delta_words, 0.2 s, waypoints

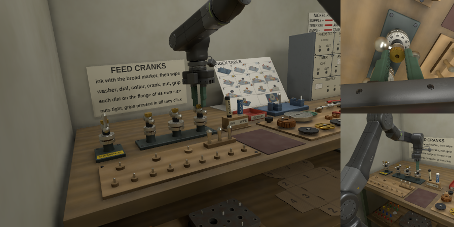R 97 150 779, 0 100 0, 75 0 -66, 24. Camera 1129, -2 22 97, 100 8 0

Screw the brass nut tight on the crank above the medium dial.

R right 0 cw 1 open 10
